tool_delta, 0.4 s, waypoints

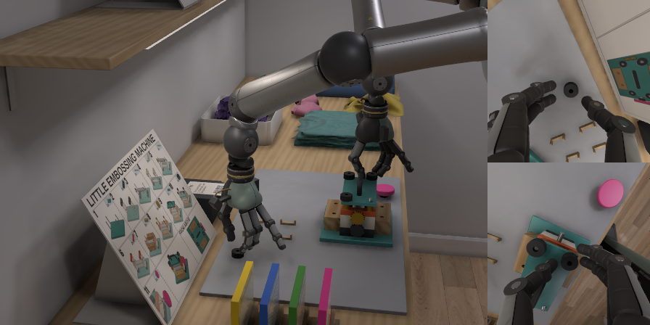R 314 631 1603, 1 100 1, 95 -1 32, 34, tips 0 -27 145, 23 21 146, 0 25 147, -23 94 136. L -11 713 1404, -1 100 0, -72 0 69, 40, tips 0 29 145, 23 -28 147, 0 -28 147, -23 -103 129. Base. Camera 765, 0 35 94, 100 1 0

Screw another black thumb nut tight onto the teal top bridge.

R499501501501500390490t500506500i500497500m500495500r500508493 L500500501500500500499t500500500i500500500m500500500r500500500 B500500500
